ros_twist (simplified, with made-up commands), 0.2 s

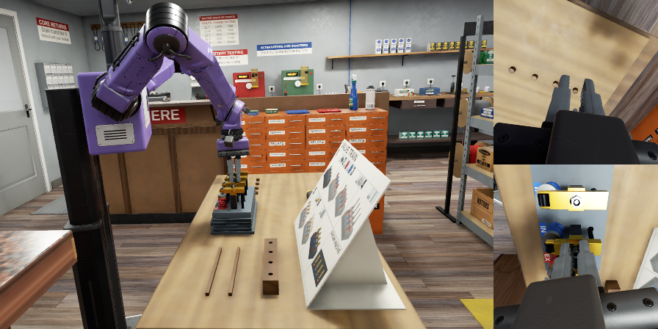R 391 -226 162, 0 0 -100, 100 -7 0, 10. L 434 183 196, 0 0 -100, 7 100 0, 17. Base. Camera 231 -1293 474, 18 95 -25, 98 -20 -5

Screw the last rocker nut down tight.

right_twist: {linear: {x: 0.001, y: -0.001, z: -0.002}, angular: {x: -0.02, y: 0.03, z: -1.93}}
right_gripper: {position: 0.000}
left_twist: {linear: {x: 0.000, y: 0.000, z: 0.000}, angular: {x: 0.00, y: 0.00, z: 0.00}}
left_gripper: {position: 0.017}
cmd_vel: {linear: {x: 0.000, y: 0.000}, angular: {z: 0.00}}
